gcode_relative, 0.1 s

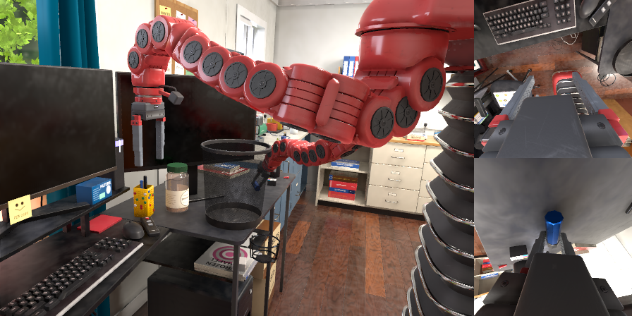R 617 -668 35, 49 -42 -77, 86 38 34, 29. L 655 168 321, 0 0 -100, 0 -100 0, 80. Camera 166 880 514, 33 -92 -22, -94 -35 4

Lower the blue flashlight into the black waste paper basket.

T1 G91 G1 X-10.1 Y8.3 Z14.5 A1.9 B1.6 C-1.2 S26.7
